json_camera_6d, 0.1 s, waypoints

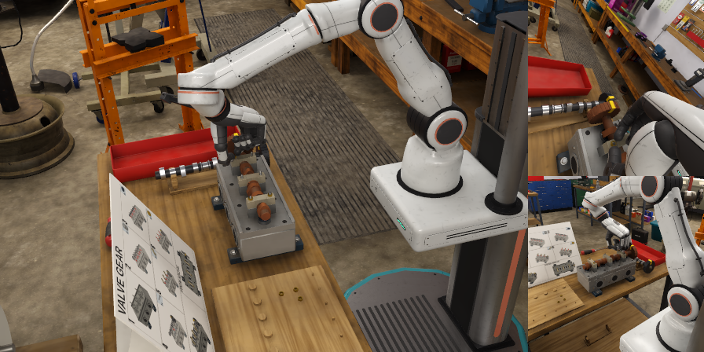R -71 -43 1509, 5 83 56, 55 -49 68, 2, tips 24 50 155, 26 84 157, 9 61 105, -14 57 94, -31 56 84. Base. Camera 958, -5 -83 -56
{"arm": {"position": [-0.071, -0.043, 1.509], "rotation": [-0.836, -0.273, 0.477, 0.547, -0.488, 0.680], "gripper": 0.002, "thumb": [0.024, 0.050, 0.155], "index": [0.026, 0.084, 0.157], "middle": [0.009, 0.061, 0.105], "ring": [-0.014, 0.057, 0.094], "little": [-0.031, 0.056, 0.084]}, "base": [0.000, 0.000, 0.000]}

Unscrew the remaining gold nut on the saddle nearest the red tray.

{"arm": {"position": [-0.074, -0.043, 1.509], "rotation": [-0.130, -0.548, 0.826, 0.990, -0.114, 0.080], "gripper": 0.002, "thumb": [0.025, 0.050, 0.155], "index": [0.025, 0.082, 0.156], "middle": [0.009, 0.062, 0.104], "ring": [-0.014, 0.057, 0.093], "little": [-0.031, 0.056, 0.084]}, "base": [0.000, 0.000, 0.000]}
